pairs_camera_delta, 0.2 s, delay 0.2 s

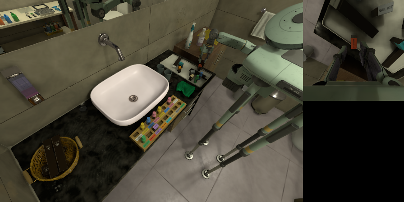R 479 -382 1301, -7 62 78, -99 -11 0, 36. Base. Camera 864, 7 -62 -78

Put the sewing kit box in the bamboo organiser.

position x=-5 y=+30 z=+38 rotation rx=+0.0 ry=-0.4 rz=-0.6 | base forward=+0 left=+0 turn_left=+0.0
